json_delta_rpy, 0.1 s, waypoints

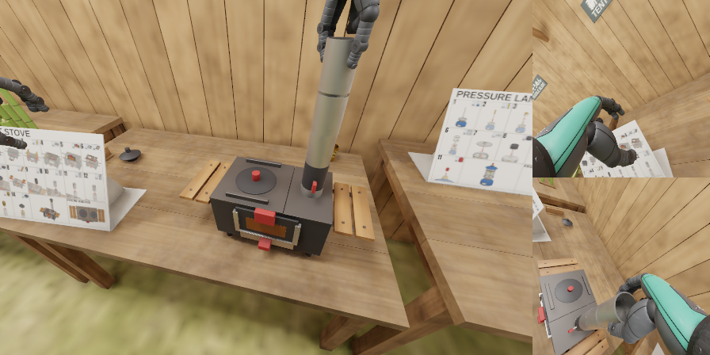R 562 -142 486, -1 0 -100, 95 31 -1, 46, tips 16 15 124, 24 75 125, 6 77 125, -10 43 56, -22 42 51. L 557 419 376, 47 -1 -88, -88 0 -47, 66, tips 15 -6 124, 24 -87 125, 6 -87 125, -10 -40 66, -22 -39 60. Base. Head -3 26. Camera 203 -5 535, 76 -4 -65, -5 -100 1

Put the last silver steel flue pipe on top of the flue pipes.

{"right": {"position": {"x": 0.2, "y": 0.7, "z": -3.1}, "grip": 0.32, "thumb": {"thumb_x": 3.3, "thumb_y": 40.1, "thumb_z": -12.0}, "index": {"index_x": -2.1, "index_y": -21.3, "index_z": -5.4}, "middle": {"middle_x": -1.1, "middle_y": -19.4, "middle_z": -6.1}, "ring": {"ring_x": -0.1, "ring_y": 0.3, "ring_z": -0.2}, "little": {"little_x": 0.4, "little_y": -0.2, "little_z": 0.2}}, "left": {"position": {"x": 0.1, "y": 0.3, "z": -0.2}, "grip": 0.70, "thumb": {"thumb_x": 0.1, "thumb_y": 0.6, "thumb_z": -0.2}, "index": {"index_x": -0.2, "index_y": 0.2, "index_z": 0.5}, "middle": {"middle_x": 0.8, "middle_y": -0.3, "middle_z": 0.0}, "ring": {"ring_x": 0.0, "ring_y": -0.1, "ring_z": 0.1}, "little": {"little_x": 0.2, "little_y": 0.0, "little_z": 0.1}}, "base": {"forward": -0.1, "left": -0.1, "turn_left": 0.1}, "head": {"pan": 0.3, "tilt": 0.1}}
